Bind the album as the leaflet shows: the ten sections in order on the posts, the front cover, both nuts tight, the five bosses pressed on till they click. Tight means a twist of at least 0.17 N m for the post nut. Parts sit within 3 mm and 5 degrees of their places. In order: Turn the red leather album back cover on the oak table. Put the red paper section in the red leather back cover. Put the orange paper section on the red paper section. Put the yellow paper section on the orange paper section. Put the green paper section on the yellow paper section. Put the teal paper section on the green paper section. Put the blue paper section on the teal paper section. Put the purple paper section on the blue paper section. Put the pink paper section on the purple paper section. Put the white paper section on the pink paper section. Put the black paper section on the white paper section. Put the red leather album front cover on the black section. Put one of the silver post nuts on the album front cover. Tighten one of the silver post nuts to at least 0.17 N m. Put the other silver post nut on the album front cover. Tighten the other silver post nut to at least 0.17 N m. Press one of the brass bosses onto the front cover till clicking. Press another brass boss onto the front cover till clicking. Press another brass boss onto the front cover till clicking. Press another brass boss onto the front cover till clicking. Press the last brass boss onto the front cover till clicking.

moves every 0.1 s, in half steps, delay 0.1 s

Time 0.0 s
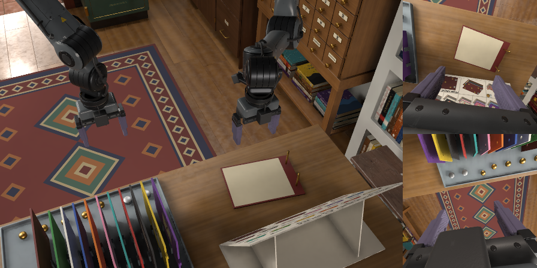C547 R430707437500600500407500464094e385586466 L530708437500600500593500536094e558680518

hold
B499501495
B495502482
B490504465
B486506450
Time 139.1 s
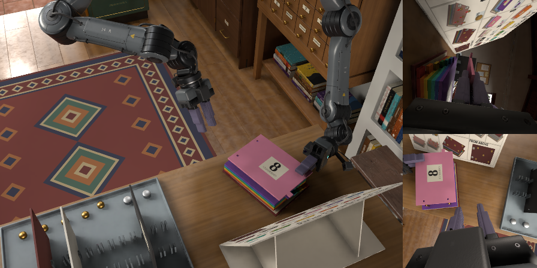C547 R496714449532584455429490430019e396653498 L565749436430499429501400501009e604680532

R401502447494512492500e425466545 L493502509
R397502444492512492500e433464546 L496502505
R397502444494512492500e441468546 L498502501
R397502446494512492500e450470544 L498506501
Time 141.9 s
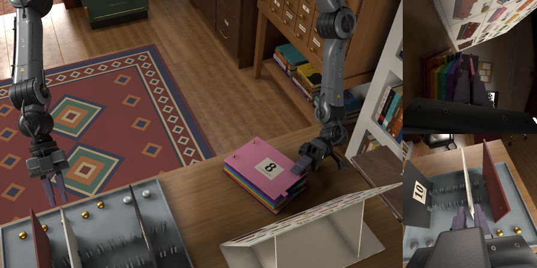C547 R402730398528564428407500464019e378646513 L563752438429499429497400504009e601682531

R515534463 L499494502491500493500
R513528468 L500494500493500496500
R508520479
R501510490 L500498500498500499500
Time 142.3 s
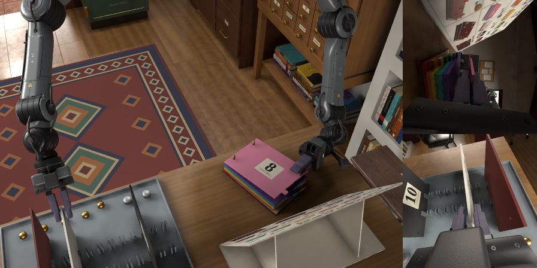C547 R405737391528564428407500464019e388651505 L563751438429498429492401510009e601682532

hold
L500500500
hold
R500500500500500500481 L500500500500500500518
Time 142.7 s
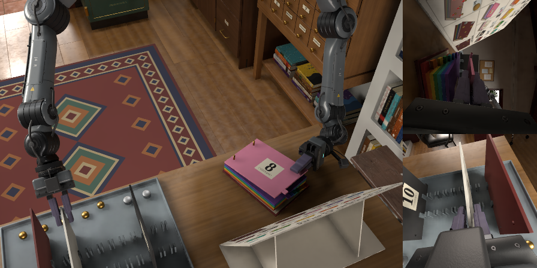C547 R405738390528564428407500464019e390652504 L563751438429498429492401511009e601682532

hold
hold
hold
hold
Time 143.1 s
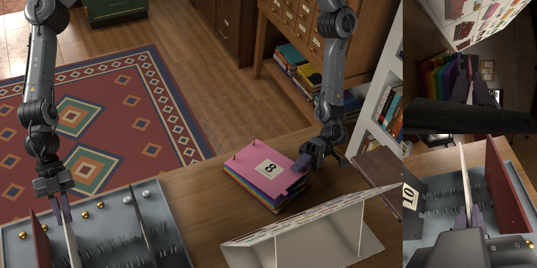C547 R405738390528564428407500464009e390652504 L563751438429498429492401511023e601682532

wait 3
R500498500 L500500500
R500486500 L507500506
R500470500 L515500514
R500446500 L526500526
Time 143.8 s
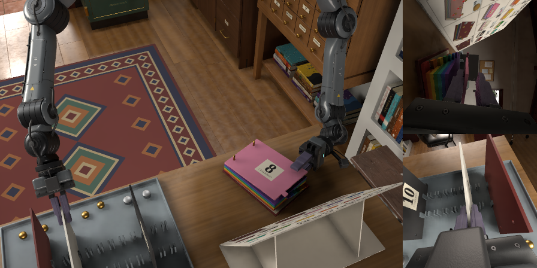C547 R405737390528564429407500464009e389652504 L563751439429498429492401511027e602681532

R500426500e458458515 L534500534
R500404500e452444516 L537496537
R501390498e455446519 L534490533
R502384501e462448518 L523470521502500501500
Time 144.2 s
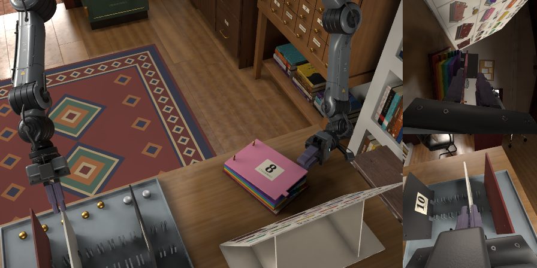C547 R405721390527564428407500464000e380643508 L570751445429498429492401511027e607680537

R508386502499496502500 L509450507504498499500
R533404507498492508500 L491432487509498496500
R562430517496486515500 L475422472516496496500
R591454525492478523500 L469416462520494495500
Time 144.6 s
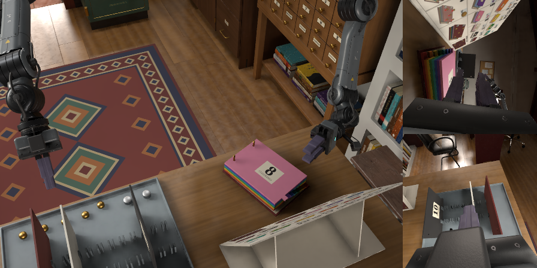C547 R408698391527564428408497462000e373633512 L572741447430502428490401507027e621672543

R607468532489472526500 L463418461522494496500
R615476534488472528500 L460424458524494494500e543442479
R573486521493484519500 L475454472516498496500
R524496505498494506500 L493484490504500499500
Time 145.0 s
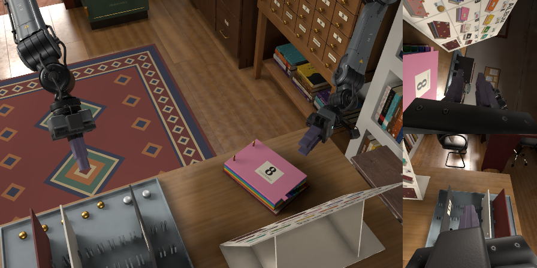C547 R430689397528564429419476447000e373631511 L564724438434517427487401489027e633658541

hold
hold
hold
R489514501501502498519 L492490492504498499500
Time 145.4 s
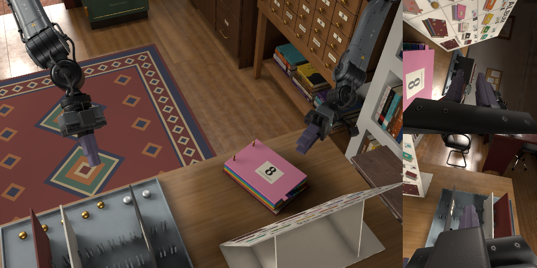C547 R433689398528564429421474445000e373631510 L563722437434519427486402487027e634657540

R472532503502506494500 L481478480511496497500
R453552504505510491500 L470462465518496495500
R441566504506512487500 L461452456525494492500
R434574506504514485500 L456448450529492494500
